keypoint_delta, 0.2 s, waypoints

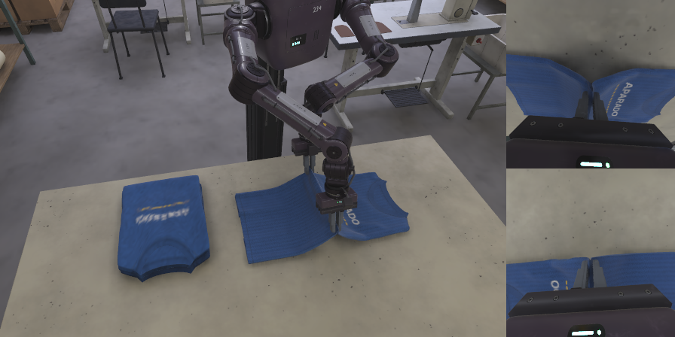R 245 895 589, 8 94 -33, -97 0 -22, 8. L 191 895 826, 8 94 -34, 98 0 22, 8. Base. Camera 1000, -1 73 68, 100 1 0

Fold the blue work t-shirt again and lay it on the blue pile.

R499478500496500500504500502 L500479499496500499505500501 B500500500
